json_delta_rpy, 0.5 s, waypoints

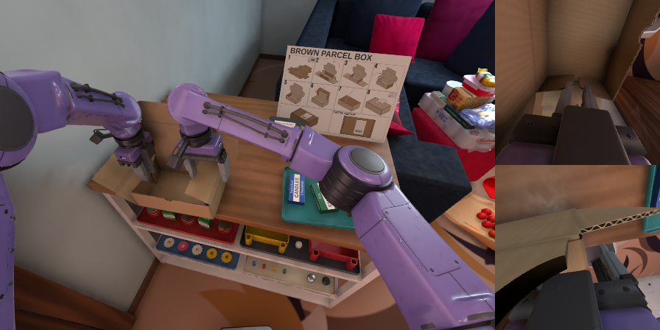R 513 82 922, -2 -7 -100, -25 -97 7, 81. L 564 278 871, -4 2 -100, -97 25 5, 22. Base. Head -2 48. Camera 125 -5 1380, 67 -3 -74, -4 -100 0

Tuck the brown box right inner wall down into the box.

{"right": {"position": {"x": 0.4, "y": -5.6, "z": -48.3}, "rotation": {"roll": -5.7, "pitch": 1.4, "yaw": -0.2}, "grip": 0.89}, "left": {"position": {"x": 0.2, "y": 2.0, "z": -10.0}, "rotation": {"roll": -0.1, "pitch": 0.4, "yaw": 0.1}, "grip": 0.25}, "head": {"pan": -0.1, "tilt": 0.0}}
